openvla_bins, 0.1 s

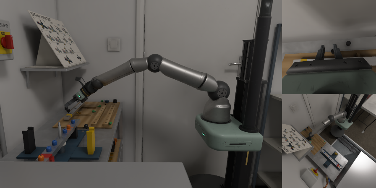R -439 61 1199, -82 57 10, -4 -22 97, 28. Base. Camera 403, 1 -97 -23

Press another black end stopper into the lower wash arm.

127 128 131 128 129 128 66 128 128 128
